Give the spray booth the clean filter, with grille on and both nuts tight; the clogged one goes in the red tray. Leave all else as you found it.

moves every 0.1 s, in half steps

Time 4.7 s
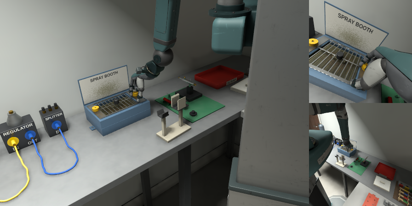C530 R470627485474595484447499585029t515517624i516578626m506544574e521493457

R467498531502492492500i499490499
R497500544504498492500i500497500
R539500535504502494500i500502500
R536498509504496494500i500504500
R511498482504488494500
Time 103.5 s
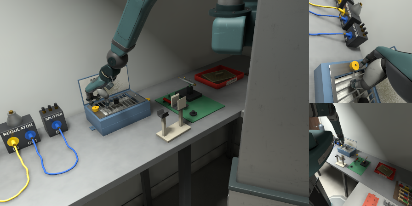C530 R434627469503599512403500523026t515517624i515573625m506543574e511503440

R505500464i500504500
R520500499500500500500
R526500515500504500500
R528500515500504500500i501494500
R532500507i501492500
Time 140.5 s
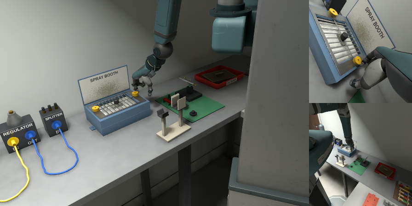C530 R479626495506599511414500550028t515517625i514578625m506544574e524490460

R471500533i502490500
R458500501500496500500i501497500
R465500459500490500500i500503500
R495500466500494500500
R518500493500502500500i500502500
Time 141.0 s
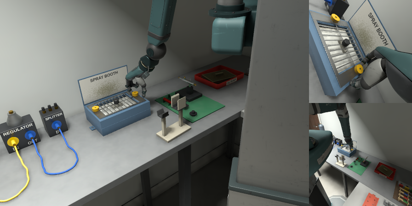C530 R472626493506599511412500547029t515517625i515580626m506544574e522492457

R530500507i500498500
R532500507500504500500i500494500
R534500499500504500500i500491499
R530500497500504500500i501489499
R501500518i501488499
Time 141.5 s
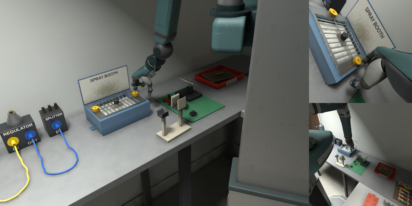C530 R478626494506599511413499550030t515517625i514582625m506544574e524490460

R471500533i502489499
R460500501500496500500i501496500
R465500459500490500500i500502501
R481498457500492500500i500504501
hold
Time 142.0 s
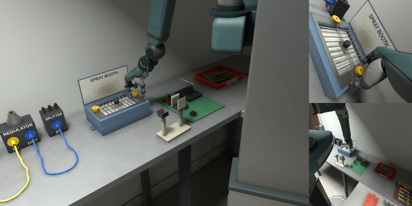C530 R471626492506599511411500546028t515517625i515577626m506544574e522492457

hold
Ri500499500
R502500500
R514500504500502500500
R526500513500504500500
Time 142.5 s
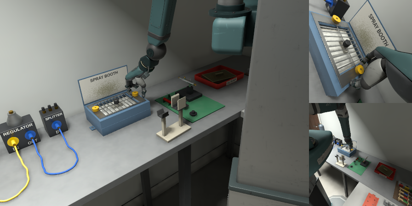C530 R472626492506599511412500547029t515517625i516580626m506544574e522492457

R532500515500506500500i499497499
R534500511500506500500i498493499
R536500503i498489499
R532500499500504500500i500487499
R503502518i502485499
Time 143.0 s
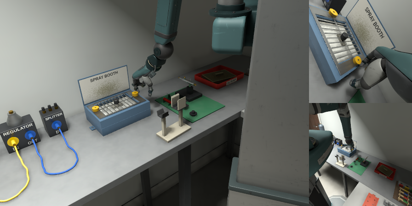C530 R479626494506599511413499550029t515517625i513579625m506544574e524490459

R469500535i502490499
R458500505498496498500i501498500
R465500459500490500500i500504501
R481498457500492500500i500505501
R495500478500496500500i501502501
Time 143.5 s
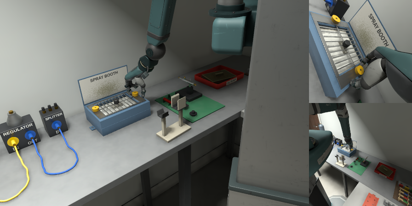C530 R471626492506599511411500547028t515517625i515578625m506544574e522492457

hold
R500500498i500498500
R498500498502496500500t500502500
R496500500512482494500t500510498i500491498m500500499
R492502504524464489500t501520496i502481496m500500497
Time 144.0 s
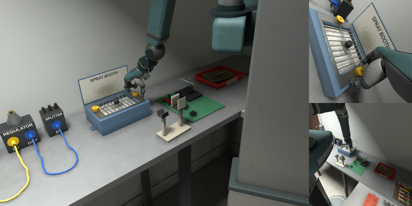C530 R470626492506599515409500541025t515520625i515576625m506544574e521492456

R492502506532458489500t502529491i503472492
R492502506534460491500t502521494i503478494m500500497
R498500502522474495500t501516495i502481494m500500497
R498500504508492500500t500518493i503480493m500500497
R498500508488516504500t500524491i503476491m500500497
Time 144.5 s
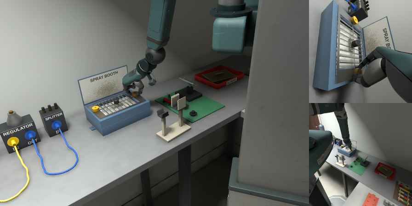C530 R469627493506593536401500517007t517532622i516566624m506544569e520494455

R498498512474532507500m500500497
R498498512470542511500m500500497
R500498514470544513500t501525490i504477492m500500497
R502498514472544515500m500500497
R504498514472546515500
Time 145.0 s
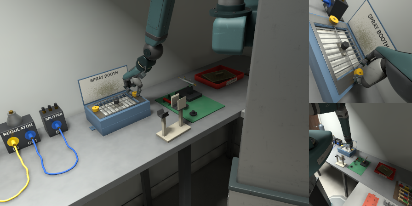C530 R469627493504600508414500551008t514531623i517564624m506544564e522493457

R506500514473546517500
R508500514475546519500t505526490m500501499
R510500512477544521500
R510502512479544523500
R512502510481544527500
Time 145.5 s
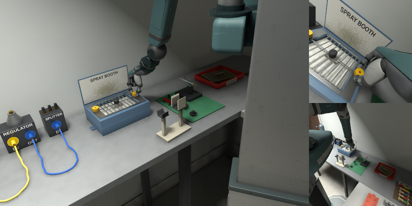C530 R469627494485598488440500580009t512531623i518565624m506545563e523494459

R512502510481544529500t507527489
R512504508481542531500
R516504509483542533500
R520504507485540538500
R520504507487538542500t506525490
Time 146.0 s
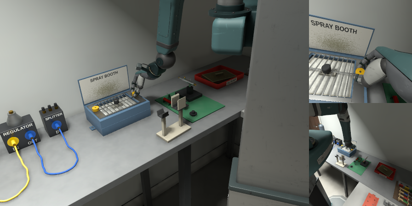C530 R468627494451586486471499596006t514533622i518564624m506545563e524498460

R520506507489536546500
R522506505488532548500
R520504505493522532500
Rt507524490
hold
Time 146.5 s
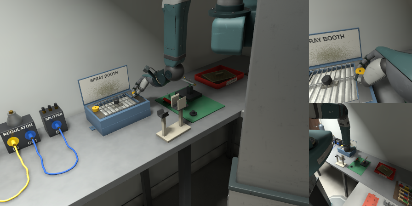C530 R468627494428569492488499599006t515534622i518564625m506545563e524506460

hold
Rt504512496i500488496
Rt499500500i500501500
Rt499498500i500502500
Rt499497500i500504500
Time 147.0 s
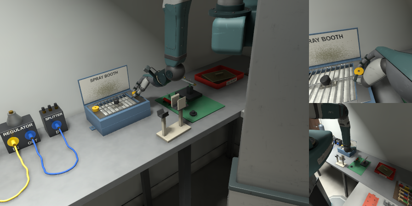C530 R469627494428569492489500599011t515530623i519568625m506545563e524506461

Rt499490500i499508500m500499503
Rt499488500i498510500m500500506
Rt500488501i497508500m500500506
R500500500t501494501i498502500m500500506
Rt501499501m500500505
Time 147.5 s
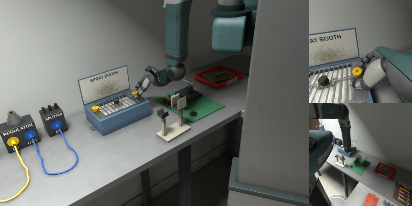C530 R470627495428569492489500599028t515517624i516576625m506544570e524506461

Ri499499500m500499505
hold
hold
R496496502505486474500t500503500i500498500
R492492504510468448500t501512498i501489498m500500498
R490492502514458442500t500504500i500497500m500501500
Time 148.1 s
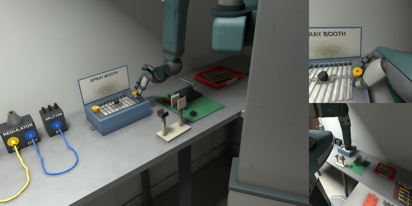C530 R470627495443581488478499598022t515521624i515573625m506543574e524501461

R490494500518454449500t500513498i501488498m500500498
R490494500519450455500t499496501i499503501m500500501
R490494500521450459500m500500501
R492496498523448465500t499493501i499506501
R494498496525446469500i500503500
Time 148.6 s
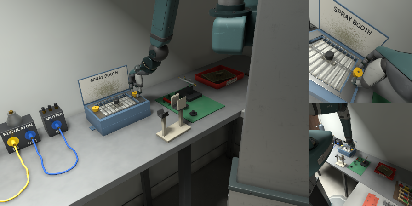C530 R469627495486599490437500578020t515522624i515572625m506543574e523494459

R494498494529446473500t500499500i500501500
R494498494531446475500
R496500492533446479500
R498502492535446481500
R500502492538446485500
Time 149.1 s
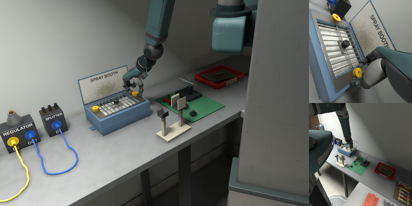C530 R469627494507598518407500538022t515521624i515573625m506543574e521493457

R500502492538452489500t501506500i500496500
R500500494526470495500
Ri500496500
R500500500t500504500i500496500
R500500500500500500500t500504500i500496500
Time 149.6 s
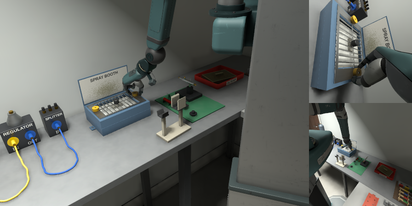C530 R469627494505592538401500515014t515527625i515569625m506543574e520494455

Rt500499500i500496500
Ri500496500
Rt500505499i500496499
Rt501516496i502487496m500500498
Rt502526492i503478492m500500497
R500500500498502500500t503528490i504475490m500500497
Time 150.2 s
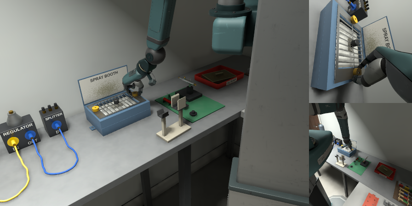C530 R469627494505592538401500515010t515529624i515564625m506544572e520494455

R500498502490510502500m500500497
R500498504482520503500t504527490m500500497
R500498506478526505500m500500497
R502498506480526505500t505528490m500500497
R502498506480528507500
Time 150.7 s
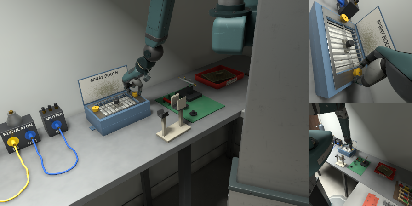C530 R469627494508597521406500534010t511529624i515564625m506544568e521494456

R502498506480528507500t507528490m500500497
R504498506482528509500
R504498508484528509500t511528489i504477491m500500497
R506498508484528509500
R506498508484528509500
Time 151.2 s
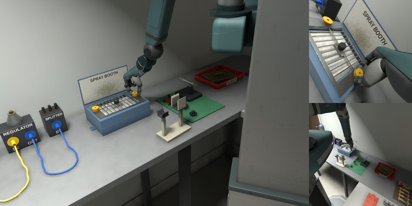C530 R468627494503600505416500554010t509529624i517563625m507544564e522493457

R506500508484528511500t513528490m500501498
R508500510486528512500
R510500510486528514500
R510500508486528514500
R510500508485528516500
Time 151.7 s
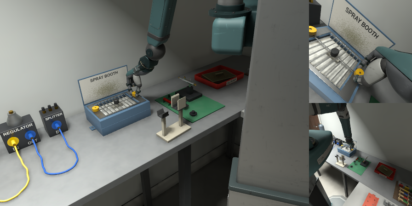C530 R468627494490599491434500575008t513531624i517563625m507545562e523494458

R512500508487528516500
R512502508487528518500
R514502508487528518500
R514502508487528518500
R516502509489528520500t511526490
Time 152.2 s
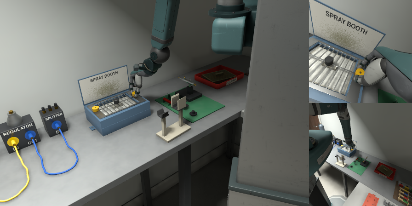C530 R468627494473595485451500587008t512531624i517563625m507545562e523495459

R516502509489528522500
R518502507489526524500
R518502507491526524500t513526490
R522502507491526526500t498522491i502477490
R524502505491524528500
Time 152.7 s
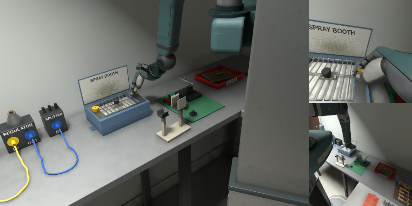C530 R467627495447584487475499597000t523546619i517558624m507545562e523499460

R526504501491524528500
R528506497493522530500t495511496i503480491
R530506497495520530500
R528506497495512520500
Rt495512494i500479490
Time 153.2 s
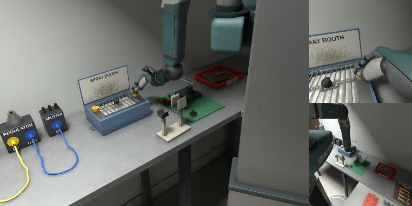C530 R467627495428569492489500599000t524547620i521556624m507545562e524506461

R522502497500502500500
hold
Rt495513494i501478490
Rt494504498i500486494m500500503
Rt493486503i498505500m500499506
Rt492473504i497517501m500497509
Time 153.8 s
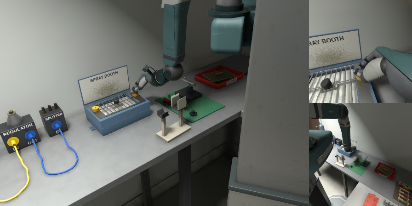C530 R468627496427568493489499599000t524543621i517559625m507544566e524506461

Rt491470504i497520501m500499509
Rt487471502i498517500
Rt487476501i499507500
R496504498t496492500i500501500
Rt501503500i500498500
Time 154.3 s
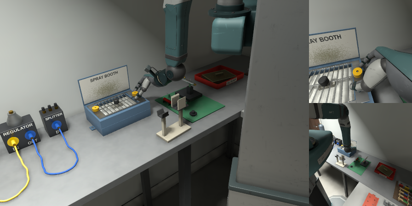C530 R470627495428569492490500599035t512511624i515577625m507543574e524506461

R502498498t503507500
hold
R500500500t501503500
R502500502
R502496500t501494500i501507500
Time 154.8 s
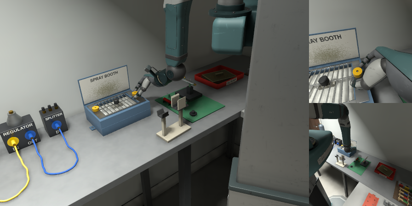C530 R470627495428569492490500599027t515518624i515576625m507543574e524506461

R502478498t500492500i500509500
R504458492500498498500
R513444470502492488500t500496500i500504500
R524438447505484480500
R530440433507478476500
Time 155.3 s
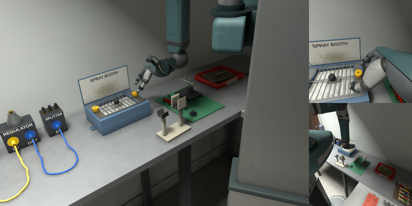C530 R474615487436576489482499598039t515510624i515584625m507543574e524492460

R532444427509476476500
R530450425507474476500
R530454425507474476500
R530458429507472476500
R528466431507474478500
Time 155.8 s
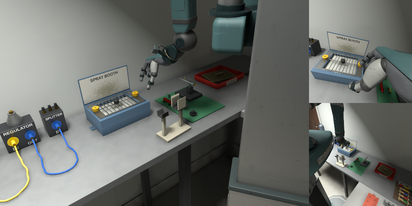C530 R484603469457588482459498591039t515510624i515584625m507543574e525472452

R522476445505478482500
R515486458502484486500
R507492476
R500498490500496498500
hold
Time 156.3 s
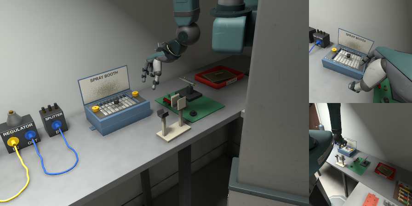C530 R487600461466592480450500587039t515510624i515584625m507543574e525465447

hold
hold
hold
hold
hold
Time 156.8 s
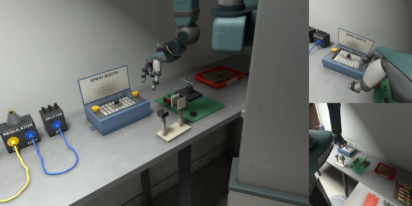C530 R487600461466592480450500587039t515510624i515584625m507543574e525465447

hold
hold
hold
hold
hold
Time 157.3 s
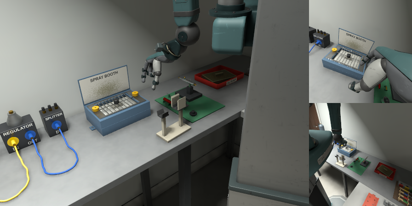C530 R487600461466592480450500587039t515510624i515584625m507543574e525465447

done
